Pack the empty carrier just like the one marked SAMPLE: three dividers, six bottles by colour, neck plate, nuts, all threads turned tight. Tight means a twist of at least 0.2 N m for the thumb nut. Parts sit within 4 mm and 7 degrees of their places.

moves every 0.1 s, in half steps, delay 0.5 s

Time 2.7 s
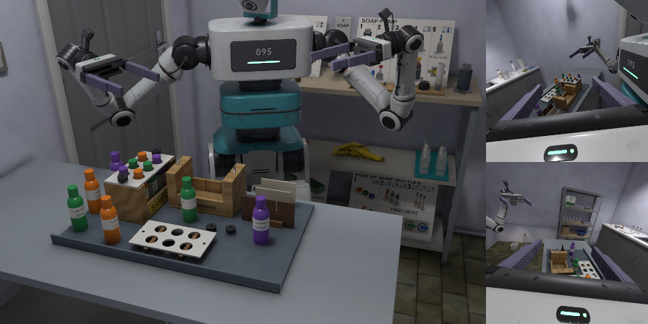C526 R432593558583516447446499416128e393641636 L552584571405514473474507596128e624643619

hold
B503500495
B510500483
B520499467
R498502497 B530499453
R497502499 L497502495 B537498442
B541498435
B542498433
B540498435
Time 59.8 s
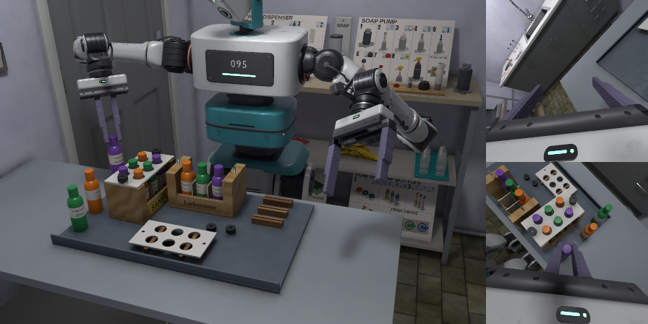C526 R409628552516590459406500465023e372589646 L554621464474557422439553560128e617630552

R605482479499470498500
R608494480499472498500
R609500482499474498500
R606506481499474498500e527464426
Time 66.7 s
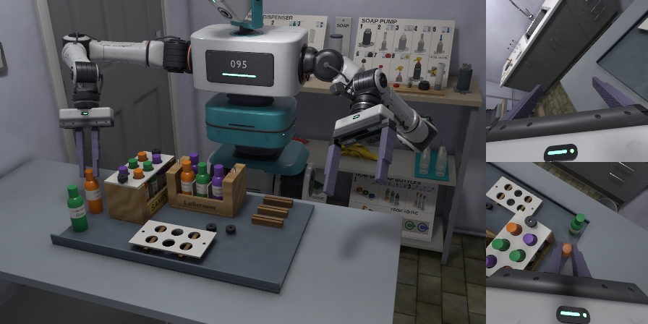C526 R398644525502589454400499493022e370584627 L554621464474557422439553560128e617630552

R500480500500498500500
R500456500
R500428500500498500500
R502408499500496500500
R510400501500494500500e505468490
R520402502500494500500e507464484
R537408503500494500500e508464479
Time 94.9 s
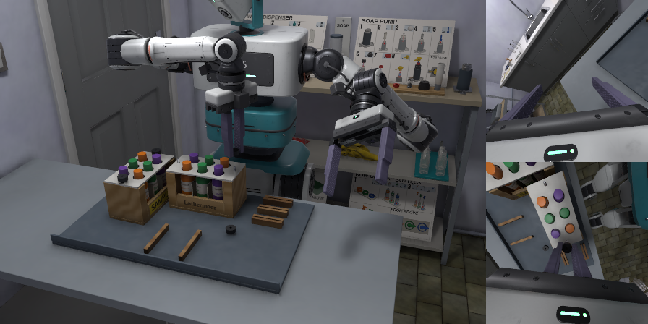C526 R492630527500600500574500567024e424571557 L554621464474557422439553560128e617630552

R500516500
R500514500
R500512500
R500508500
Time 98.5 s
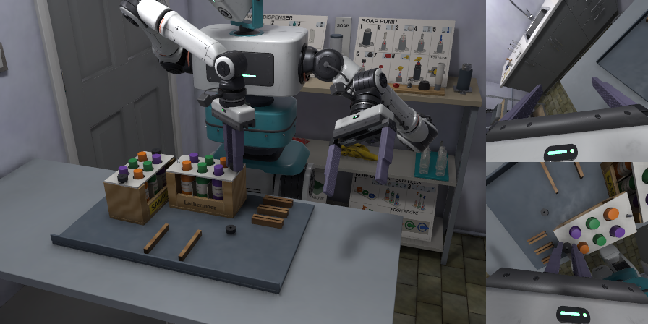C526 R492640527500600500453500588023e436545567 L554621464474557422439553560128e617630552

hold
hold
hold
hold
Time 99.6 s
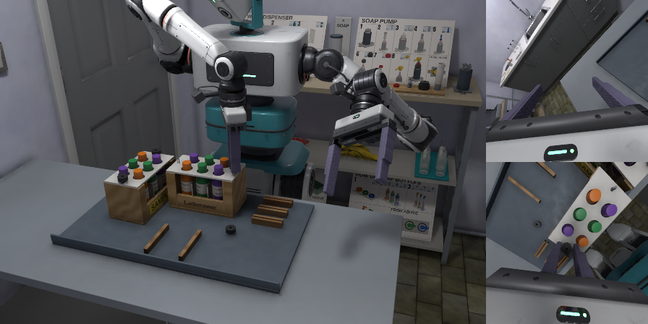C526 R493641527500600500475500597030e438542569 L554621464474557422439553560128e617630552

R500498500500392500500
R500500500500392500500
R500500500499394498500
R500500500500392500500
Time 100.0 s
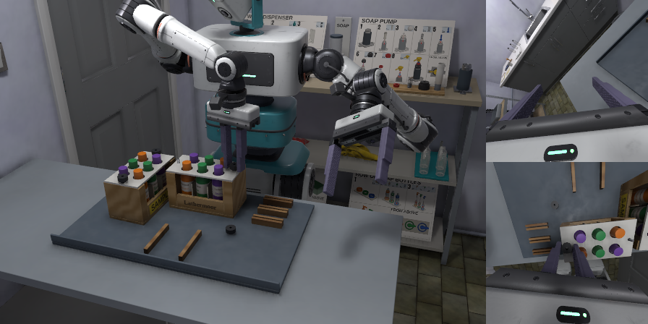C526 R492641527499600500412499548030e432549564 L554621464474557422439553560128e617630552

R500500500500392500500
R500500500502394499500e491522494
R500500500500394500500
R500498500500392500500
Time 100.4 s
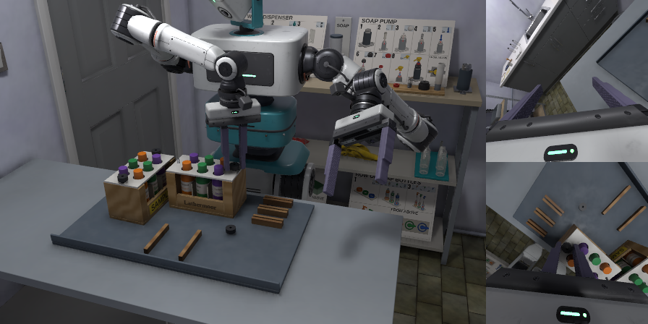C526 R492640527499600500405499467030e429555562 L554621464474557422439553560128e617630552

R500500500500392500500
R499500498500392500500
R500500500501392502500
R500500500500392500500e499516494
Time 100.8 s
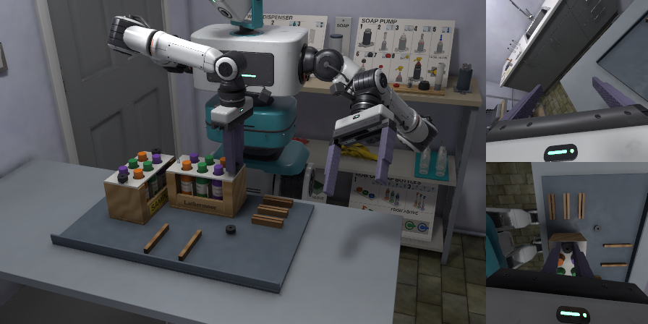C526 R492640527500600500460500408030e426561560 L554621464474557422439553560128e617630552

R500500500502392499500
R498500501500394500500
R500500500500394500500
R500500500500392500500
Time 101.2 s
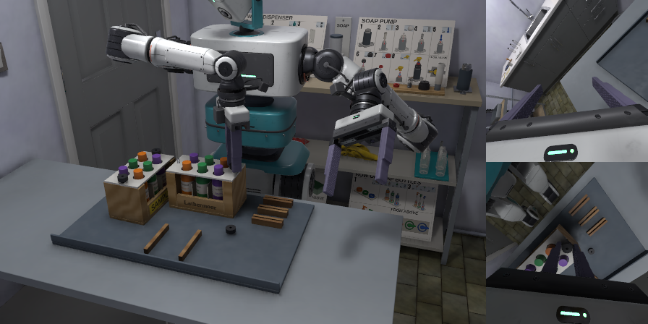C526 R492640527500600500541500409030e424567558 L554621464474557422439553560128e617630552

R500500500500392500500
R500500500500392500500e503506498
R500500500500400500470
R500500500500436500500
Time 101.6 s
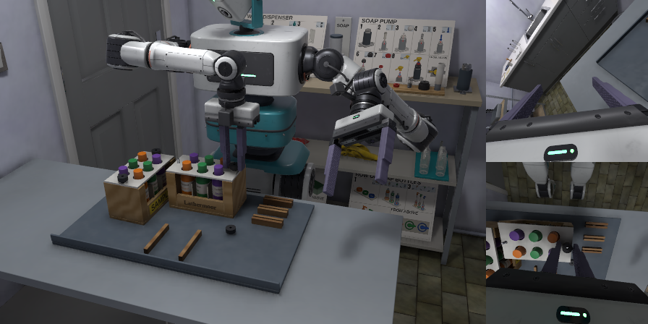C526 R492640527500600500595500468030e423571557 L554621464474557422439553560128e617630552

R500500500500474500500
R500500500500496500500
R500500500500504500500
R500500500500508500500
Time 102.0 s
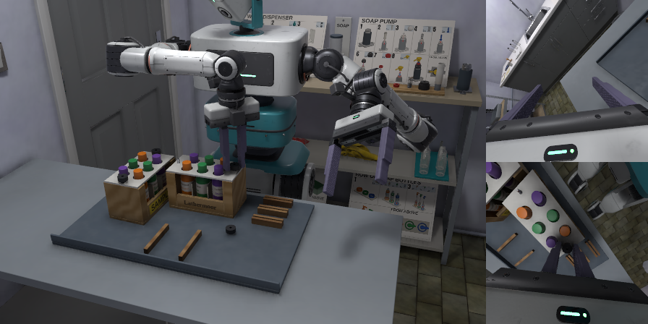C526 R492640527500600500592500539030e423574556 L554621464474557422439553560128e617630552

R500500500498514501500
R500500500498550501500
R500500500500588500500
R500500500500604500500
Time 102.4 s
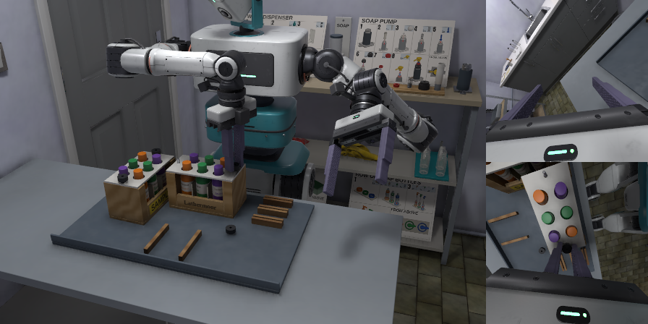C526 R492640527500600501570500572024e423575556 L554621464474557422439553560128e617630552

R500500500501606502500
R499500498501608502500
R499500498500608500500e503478505
R499500498498608501500
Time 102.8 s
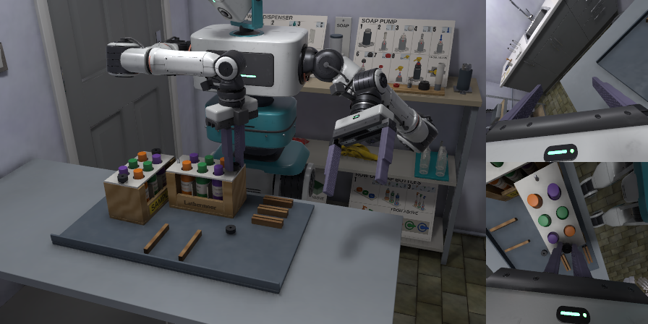C526 R492640527500600500582500557024e423575556 L554621464474557422439553560128e617630552

R497500499499608503500
R497500499501606502500
R497500499500606500500
R497500499500608500500e505474508
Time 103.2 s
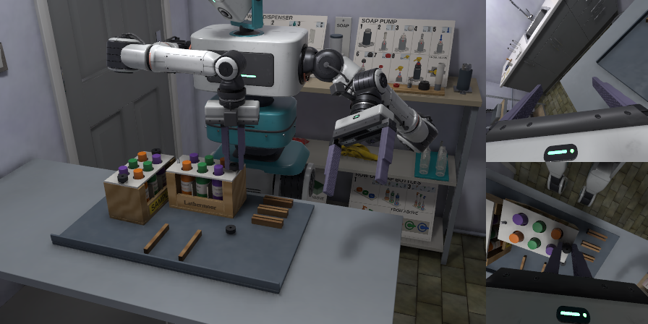C526 R492640527500600500598500479024e423572557 L554621464474557422439553560128e617630552

R498500501501608502500
R498500501501608502500
R498500501500608500500
R497500502500606500500
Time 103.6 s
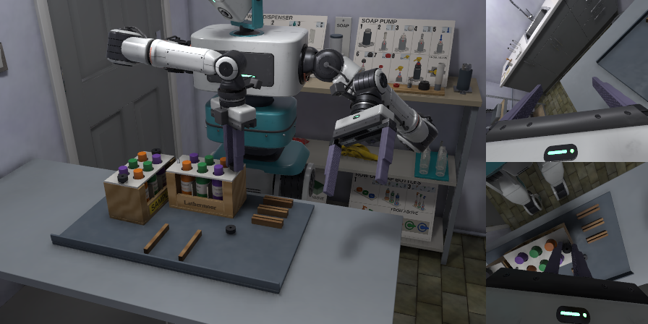C526 R492640527500600500551500414024e424567558 L554621464474557422439553560128e617630552

R497500502501606502500
R497500502501608502500e515468512
R498500501500608500500
R499500503501606502500
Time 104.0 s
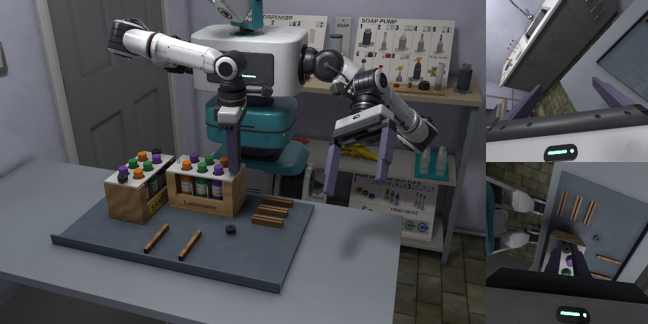C526 R492640526500600500471500404024e426562559 L554621464474557422439553560128e617630552

R499500503501606502500
R499500503500608500500
R499500503500608500500
R499500503501606502500e527466516
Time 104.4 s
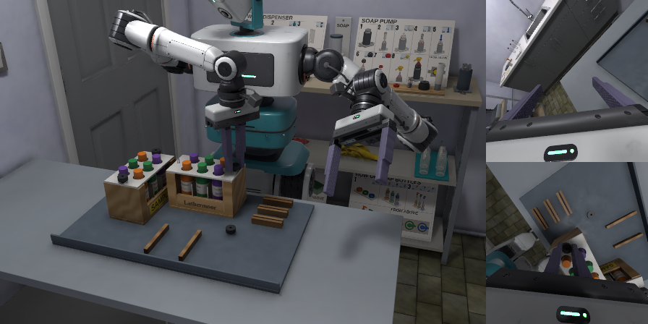C526 R492640526500600500410500456024e428557561 L554621464474557422439553560128e617630552

R499500503501606502500
R499500503501608502500
R501500502500600500510
R501500502500560500506
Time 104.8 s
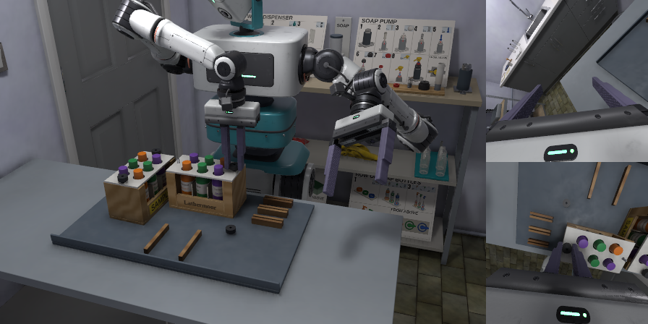C526 R492640526500600500407500536024e431551564 L554621464474557422439553560128e617630552

R501500502501520502500
hold
hold
hold
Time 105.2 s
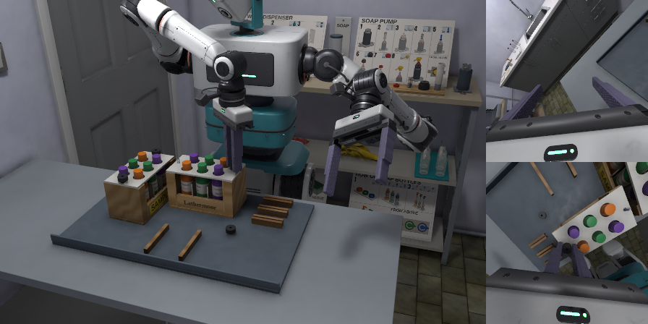C526 R492640526500600500454500589024e437543568 L554621464474557422439553560128e617630552

hold
hold
R500500500500454500500
R500500500500408500500
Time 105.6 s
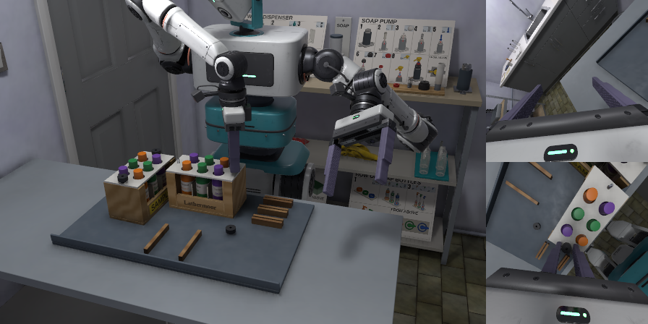C526 R492640527499600500490500599030e439541569 L554621464474557422439553560128e617630552

R499500498502394499500
R500500500502392499500
R500500500500392500500
R500500500500392500500
R500500500500394500500e484524489
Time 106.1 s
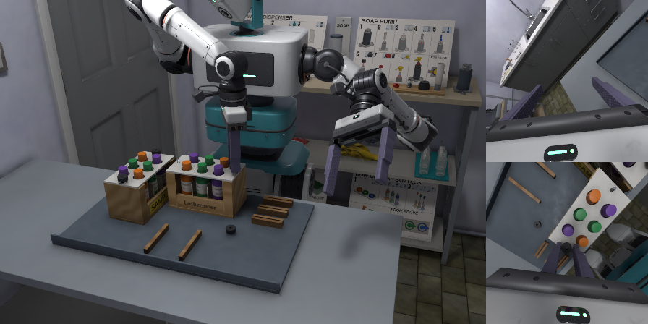C526 R492640527499600500475500597030e438543568 L554621464474557422439553560128e617630552

R500500500500394500500
R500500500502392499500
R500500500502392499500
R500500500500392500500
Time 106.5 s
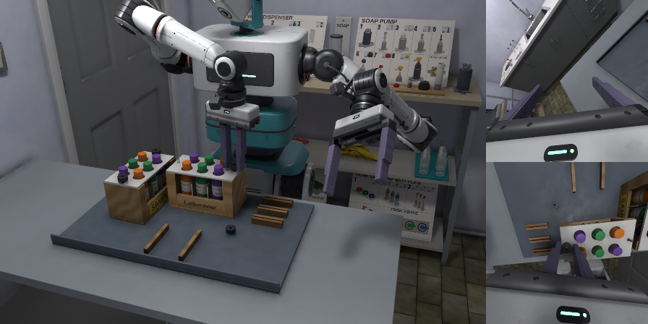C526 R492640527499600500412499547030e432550564 L554621464474557422439553560128e617630552

R500500500500392500500
R500500500500394500500e491520494
R500500500500394500500
R500500500502392499500
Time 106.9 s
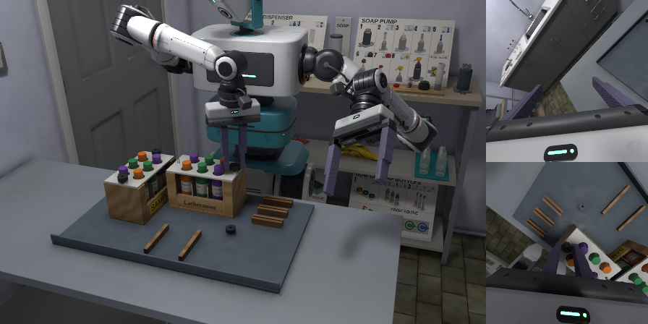C526 R492640527499600500405499467030e428556561 L554621464474557422439553560128e617630552

R500500500502392499500
R500502500500394500500
R500502500500392500500e497516495
R500500500500392500500
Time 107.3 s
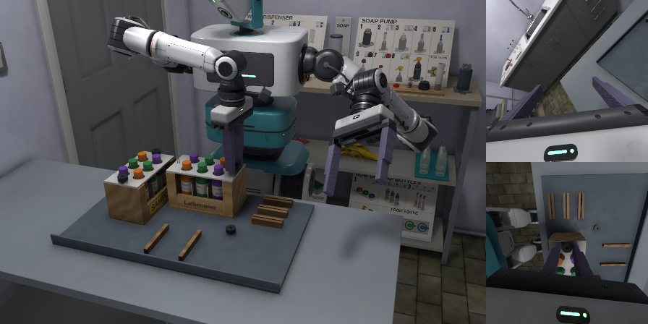C526 R492640526499600500460500408030e426562559 L554621464474557422439553560128e617630552

R500500500500392500500
R500500500500392500500
R501500502500394500500
R500500500500394500500
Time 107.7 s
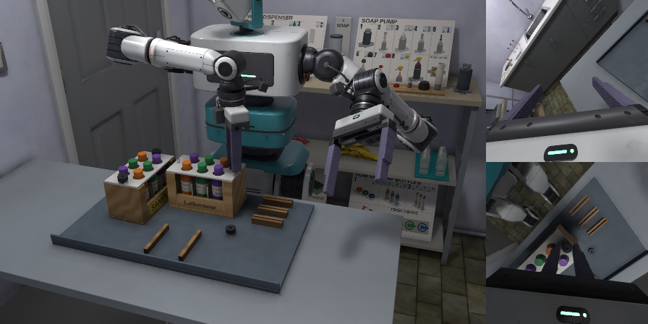C526 R492640527500600500540500408030e424567558 L554621464474557422439553560128e617630552

R500500500500392500500e502512496
R499500498500392500500
R500500500501400502470
R500500500500436500500
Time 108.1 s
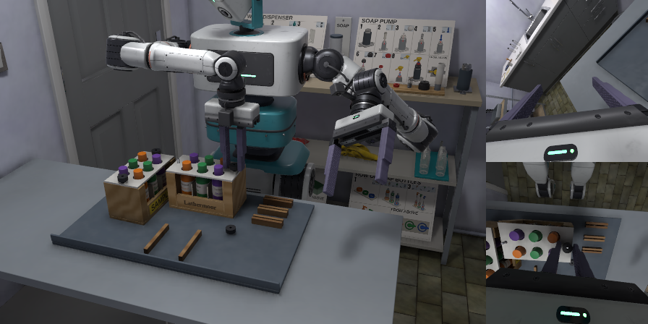C526 R492640527500600500595500468030e423572557 L554621464474557422439553560128e617630552

R500500500500474500500
R500500500500496500500
R500500500500504500500
R500500500500508500500
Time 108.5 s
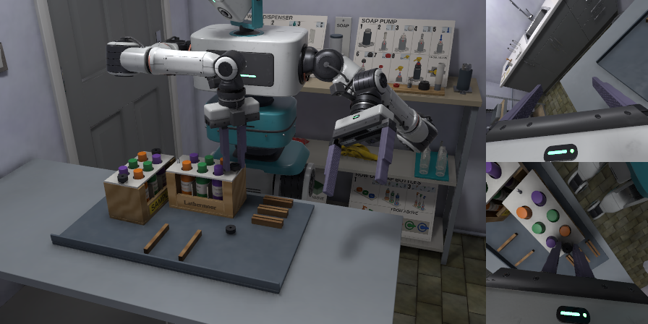C526 R492640527500600500588500548030e423575556 L554621464474557422439553560128e617630552

R500500500500514500500
R500500500500550500500
R500500500500588500500
R500500500500604500500e502482503
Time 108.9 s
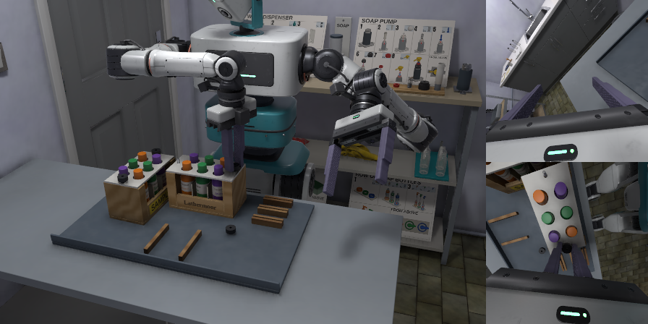C526 R492640527500600501570500571024e423576556 L554621464474557422439553560128e617630552

R500500500498606501500
R500500500498606501500
R499500498500608500500
R499500498500608500500e505480504
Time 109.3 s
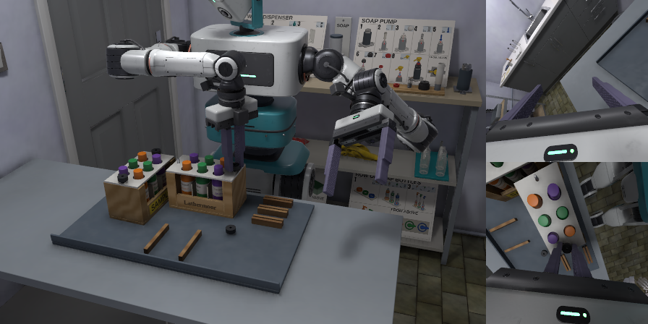C526 R492640527500600500583500556024e423576556 L554621464474557422439553560128e617630552

R497500499500608500500
R497500499500608500500
R497500499501608502500e506478506
R498500501501606502500
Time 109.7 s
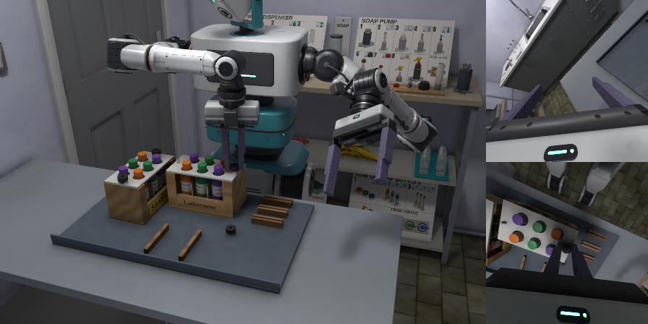C526 R492640527500600500598500480024e423572556 L554621464474557422439553560128e617630552

R498500501500606500500
R498500501500608500500e508472509
R497500502501608502500
R497500502501608502500
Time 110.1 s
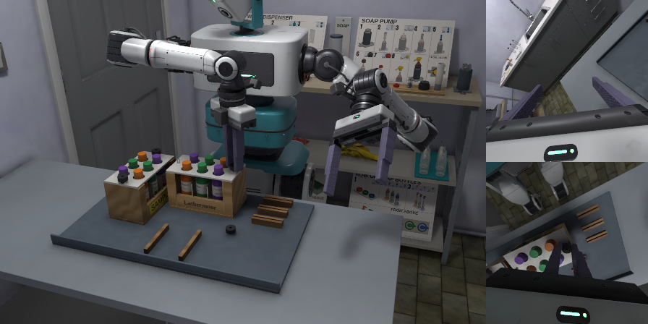C526 R492640527500600500551500414024e424568557 L554621464474557422439553560128e618630552

R497500502501606502500
R498500504500606500500
R498500504500608500500
R498500504501608502500e517468513
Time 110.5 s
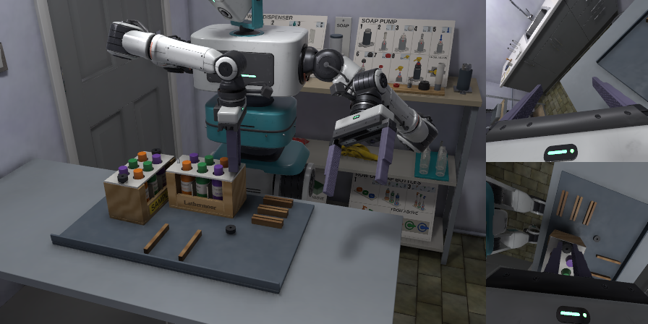C526 R492640526500600500472500404024e425563559 L554621464474557422439553560128e617630552

R499500503503606501500
R499500503500606500500
R499500503500608500500
R499500503500608500500
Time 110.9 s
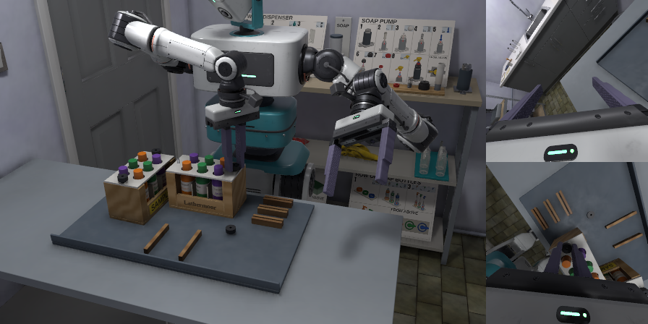C526 R492640526500600499410500456024e427557561 L554621464474557422439553560128e617630552

R499500503500606500500
R501500502500606500500e531466519
R501500502500600500510
R501500502500562500505
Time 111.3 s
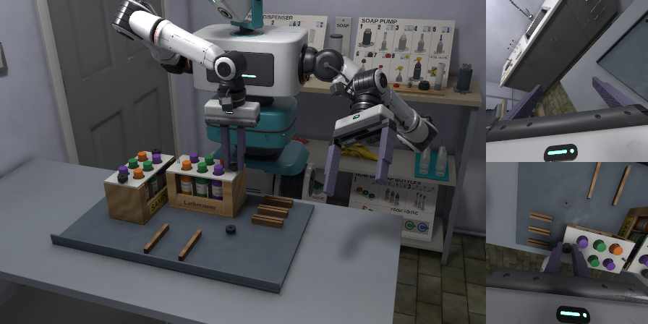C526 R492640526500600500407500536024e431551564 L554621464474557422439553560128e617630552

hold
R501500502500502500500
hold
hold
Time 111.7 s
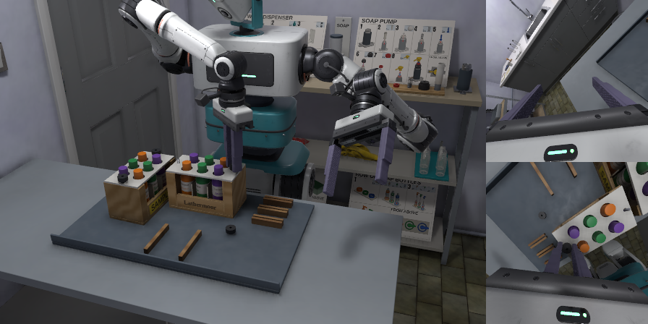C526 R492640526500600500463500593024e436544567 L554621464474557422439553560128e617630552

R499500498500454500500
R499500498500408500500
R500500500500394500500
R500500500500392500500
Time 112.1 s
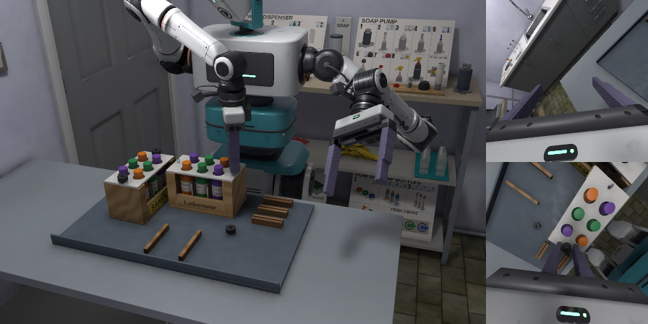C526 R492640527500600500490500599029e438542569 L554621464474557422439553560128e617630552

R500500500500392500500
R500502500500392500500
R500502500500392500500
R500500500500394500500
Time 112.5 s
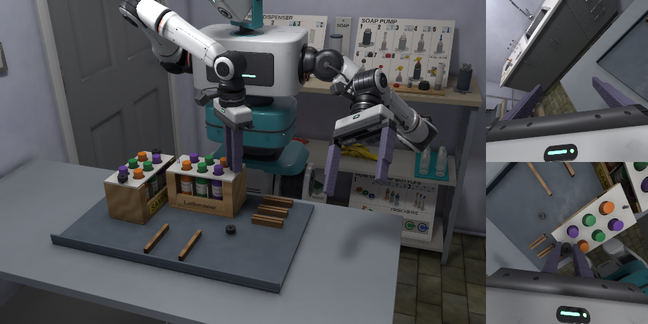C526 R492640527500600500447500585029e435545567 L554621464474557422439553560128e617630552

R500500500500394500500e489522490
R500500500500392500500
R500500500500392500500
R500500500500392500500
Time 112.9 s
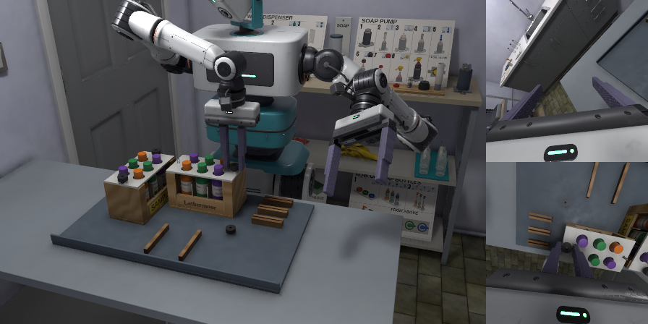C526 R492641527500600500402500518029e430552563 L554621464474557422439553560128e617630552

R500500500500394500500
R500500500500394500500
R500500500500392500500
R500502500500392500500e499518494
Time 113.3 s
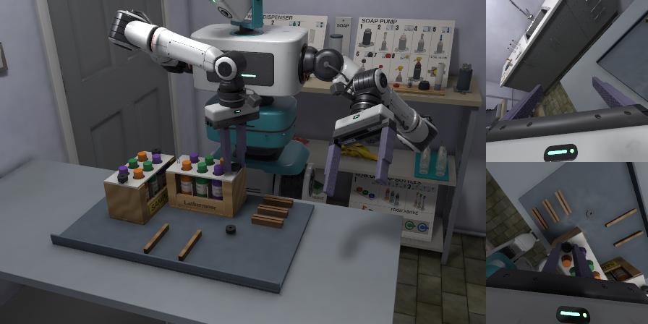C526 R492640527500600500420500440029e427558561 L554621464474557422439553560128e617630552

R500502500501392502500
R500500500500392500500
R500500500500392500500
R500500500500394500500
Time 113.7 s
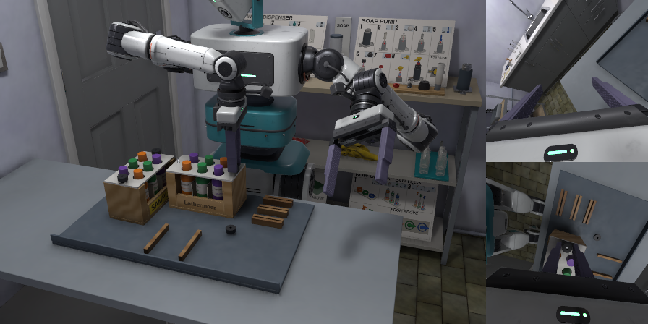C526 R492640527500600500490500401029e425564559 L554621464474557422439553560128e617630552

R501500502501394502500
R500500500501392502500e502512496
R500500500500392500500
R502500499500392500500
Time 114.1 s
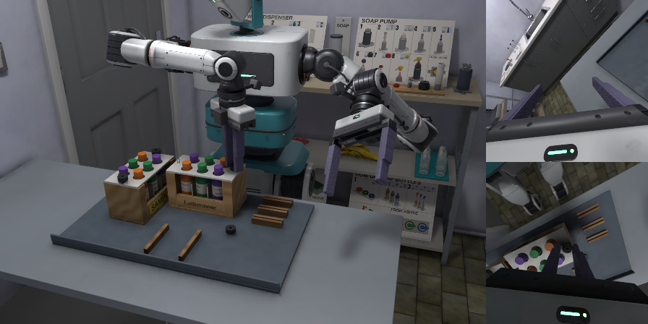C526 R492641527500600500567500425029e424569557 L554621464474557422439553560128e617630552

R500500500500392500500
R500500500500400500471
R500500500500436500500
R500500500501474502500
